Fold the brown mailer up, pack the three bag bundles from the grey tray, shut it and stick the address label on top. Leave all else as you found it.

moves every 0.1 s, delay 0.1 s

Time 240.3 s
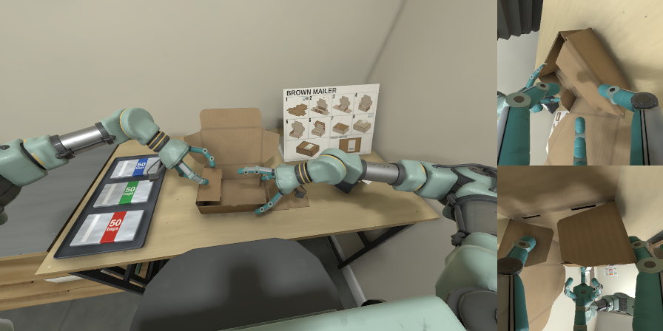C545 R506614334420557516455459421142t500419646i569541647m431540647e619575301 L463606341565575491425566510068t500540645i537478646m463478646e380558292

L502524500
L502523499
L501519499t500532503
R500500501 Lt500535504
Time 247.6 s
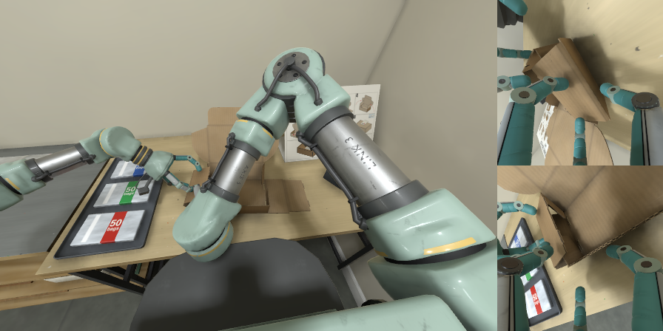C545 R467614313474577559531564430090t500447646i546526647m454527647e521530322 L451614341570571503429570501068t500543646i538495644m462478646e373565280

Li503496502
Li502494501
Li502493501
Li501492501
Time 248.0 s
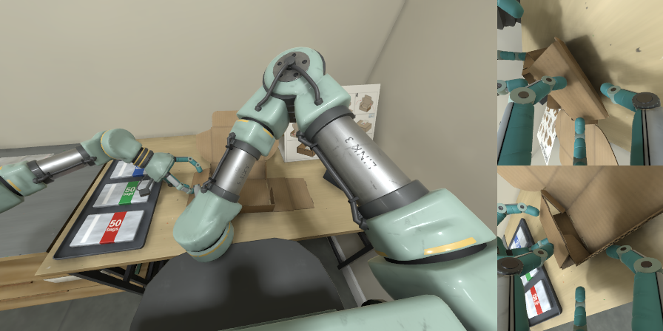C545 R467614313474577559531564430090t500447646i546526647m454527647e520529322 L451615340570571504428570502070t500544646i541491646m462478646e372565279

Li499492500
Li497492500
Li497494500
Rt500502500i499499500m501499500 Li498496500
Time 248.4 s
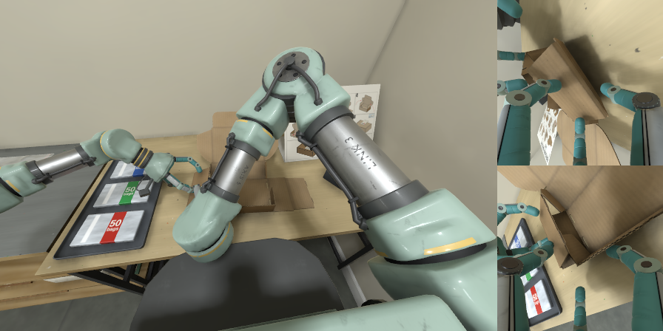C545 R467614313474577559531564430090t500447646i546526647m454527647e520529322 L451615340570572504428570502071t500544646i539481646m462478646e372565279

R503494497t500510500i491495500m509495500 L500496499
R506486495t500512500i490494500m510494500 L499493499
R512476493t500512500i490494500m510494500 L497489498
R518468493498501499500t500511500i490494500m510494500 L496486498
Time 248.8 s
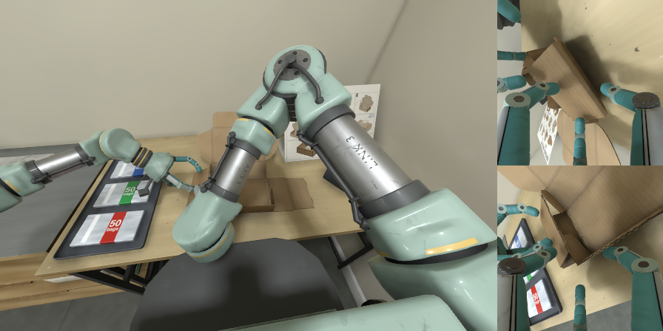C545 R468612312474577559531564430072t500456646i538522647m462522647e522526321 L451614340570572504428570502071t500544646i538478646m462478646e372565279

R530465497493505498500t500504500i494496499m506496499 L494490495501501499500
R543466504487509496500i499499500m501499500 L493497493502502498500
R553470511483515496500t500502500i497499500m502499500 L494503493502502498500
R556474516481520497500t500511497i487493496m513493496
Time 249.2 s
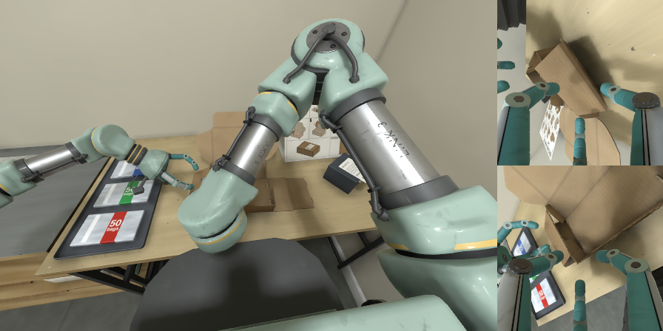C545 R481599313482584551526554420058t500463647i532518647m468518646e540520324 L448612339571570505430571505071t500544646i538478646m462478646e370564276

R547481518484523501500t500503500i497499500m503499500
R535489518489524504500t500507499i491495498m509495498e550505502
R523496519493526507500t500496502i505503502m495502502
R517499520495529508500
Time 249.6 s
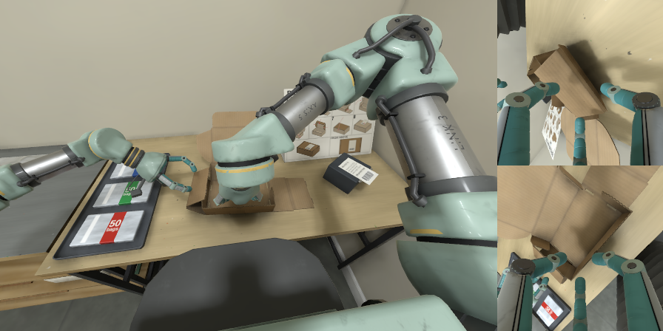C545 R495595318492591540500540408041t500470646i524514645m476514645e559520325 L447612338571570504430571505071t500544646i538478646m462478646e369565275

R515501522496532510500t500496501
R516502523497533511500
R516502524498533511500m499501500
R516502523497533511500
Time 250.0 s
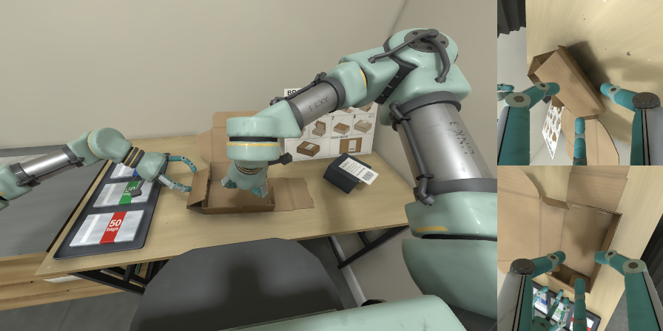C545 R500595326495592538464534413051t500466647i529517647m471516646e568526326 L448612338571570504430571505071t500544646i538478646m462478646e369565276

R516502523497533511500
R516502523497533512500
R516502523497533512500
R516502524497533512500
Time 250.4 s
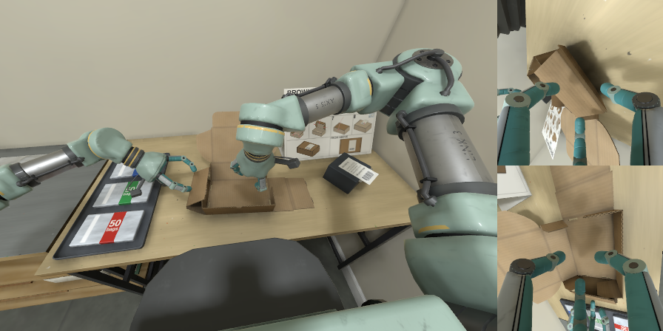C545 R505596334498593536429524434052t500466647i529517647m470517646e576532326 L448612338571570504430571505071t500544646i538478646m462478646e369565276

R516502523497533511500
R516502523498532511500
R514503522498530510500e514515499
R513504521498527509500e511514499
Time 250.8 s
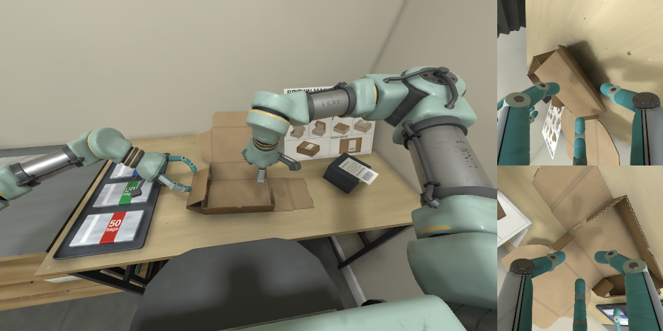C545 R510597342498594533406510466052t500466647i529517647m470517646e582538325 L448612338571570504430571505071t500544646i538478646m462478646e369565275

R511512523498522507500e509516500
R510521527498517506500
R507529525499511504500
R505529518
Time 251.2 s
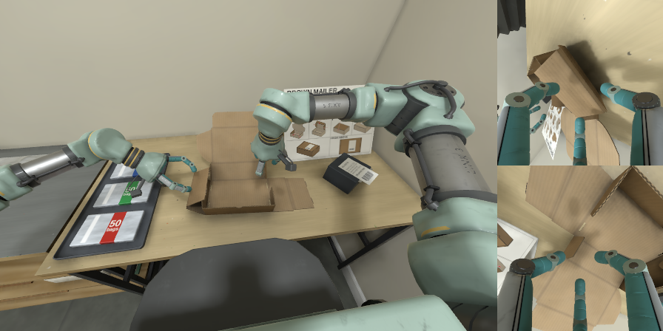C545 R514604352499595531400501493052t500466647i529517647m470517646e585545326 L448612338571570504430571505071t500544646i538478646m462478646e369565275

R502528508501502501500
R501526503
R500526500
R501526499
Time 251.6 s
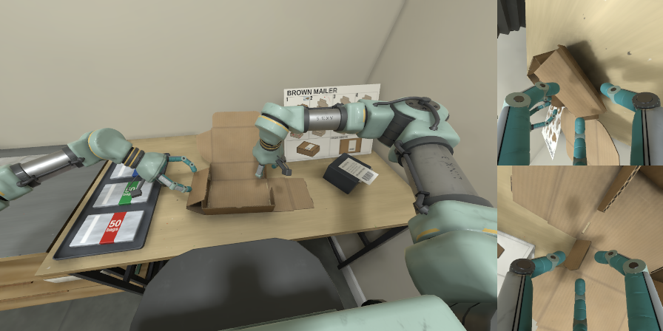C545 R515613355499595531400500495052t500466647i529517647m470517646e585552326 L448612338571570504430571505071t500544646i538478646m462478646e369565275

R501520499
hold
hold
hold
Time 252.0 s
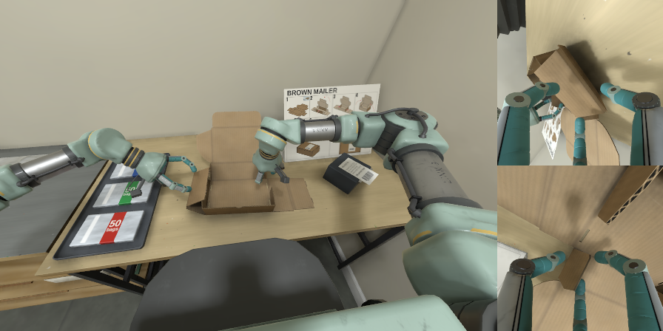C545 R515620355499595531400500495052t500466647i529517647m470517646e585556326 L447612338571570504430571505071t500544646i538478646m462478646e369565275

hold
hold
hold
R501498498 L502499499
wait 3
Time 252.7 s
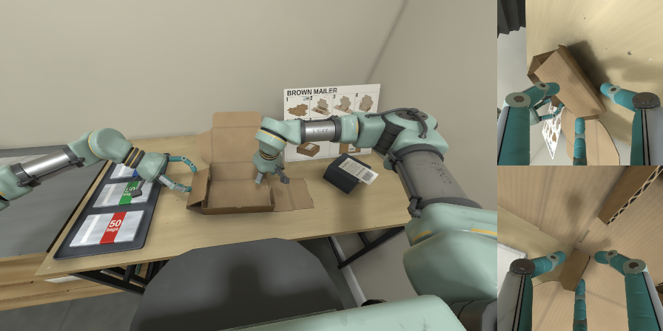C545 R515620355499595531400500495052t500466647i529517647m470517646e585556326 L448612338571570504430571505071t500544646i538478646m462478646e369565276

R502499499t500502500i498499500m501499500 L501498499
R504499499t500505500i496497500m504498500
R505499499t500505500i496497500
R505499499t500505500i496497500m504498500
R505499499t500505500i495498500m504498500
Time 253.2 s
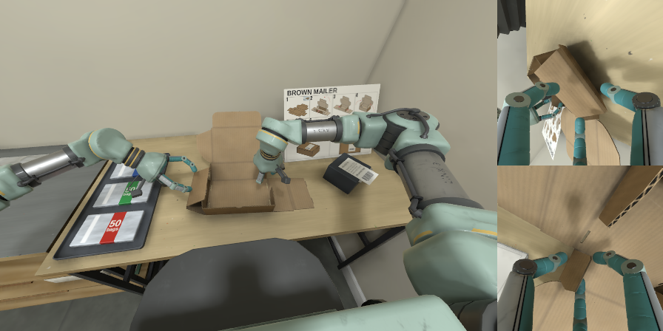C545 R516620354499595531400500495044t500471647i526515647m474515646e586556326 L448612338571570504430571505071t500544646i538478646m462478646e369565276

R505499499500501500500t500505500i495498500m504498500
R505499499t500505500i495498500m504498500
R505499499t500505500i495497500m504498500
R505498499t500505500i496497500m504498500
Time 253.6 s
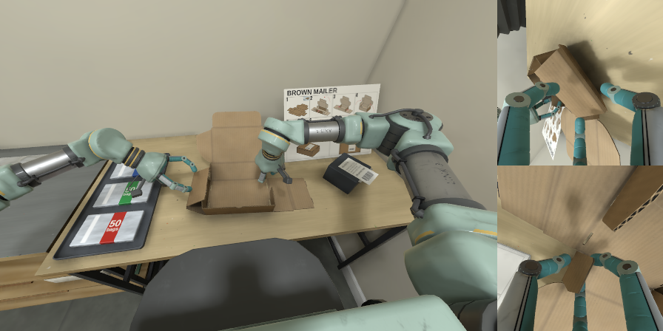C545 R517620354499595531400500496033t500477647i520512647m478513646e587556325 L448612338571570504430571505071t500544646i538478646m462478646e369565276

R505498499t500505500i495497500m504498500
R505498499t500505500i495497500m504498500
R505499500t500505500i495497500m504497500
Rt500505500i495497500m504497500
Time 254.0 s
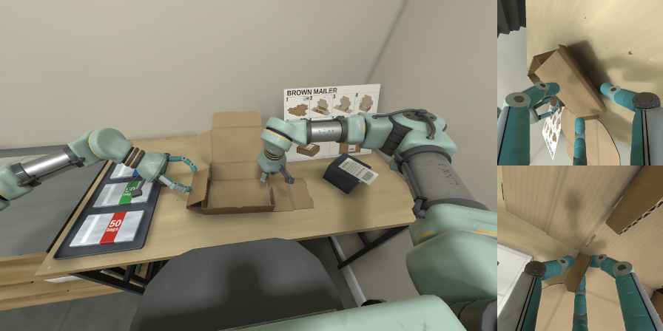C545 R519619354499595531400500496021t500483647i515509647m482511646e589556325 L448612338571570504430571505071t500544646i538478646m462478646e369565276

Rt500505500i495497500m504497500
R501499499t500505500i495497500m504498500
R501499498t500505500i495497499m504498500
R502500497t500505500i494497499m504498500
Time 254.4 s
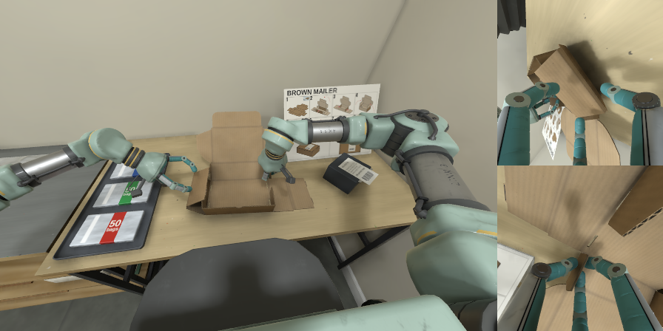C545 R519620355499595531400500496010t500489647i510506647m487508647e589556324 L448612338571570504430571505071t500544646i538478646m462478646e369565276

R502501495t500500499i499499499m504497500
R502503492t500500499m505497500
R502503491m505497499
R501504490500501500500m505496500
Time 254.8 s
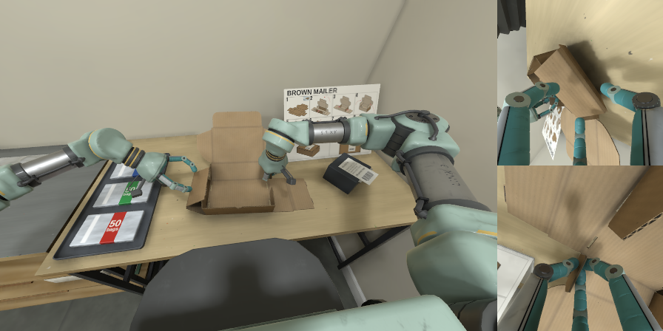C545 R520620353499595531400500496005t500489647i508505646m491506647e590556324 L448612338571570504430571505071t500544646i538478646m462478646e369565276

R501504491m503497499
R501506490t500510495i489493493m511493493
R501506491t500519489i479487484m521487482
R501507491t500524485i472484477m527483475
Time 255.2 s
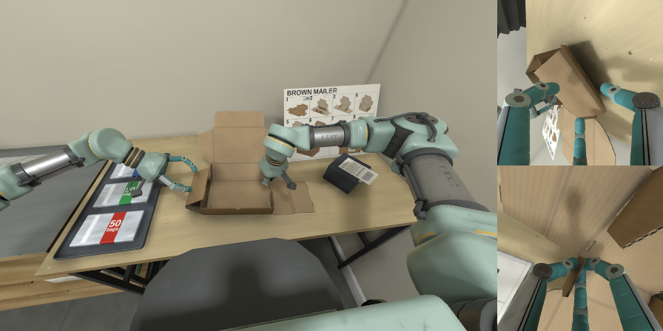C545 R520622350499595532400500497001t500490646i507504645m494505646e590558324 L448612338571570504430571505071t500544646i538478646m462478646e369565276

R501507492t500523485
R501508492i474484478
R502508493m525484477
R502508494
